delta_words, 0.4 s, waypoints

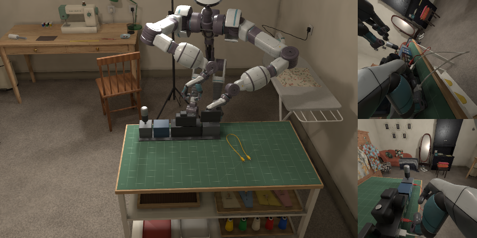R 73 1142 1808, -6 87 -49, -99 0 12, 15, tips 24 33 133, 26 83 135, 9 54 93. L 214 1279 1751, -3 87 -49, 100 6 5, 6, tips 27 -39 133, 27 -73 135, 9 -56 78. Base. Camera 1319, 0 58 81, 100 1 0

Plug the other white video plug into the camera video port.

R down 1 near 2 tipaway 0 open 1t500499500i500500500m500500499 L down 1 near 10 close 6t500476488i504522485m500500500 B500500500
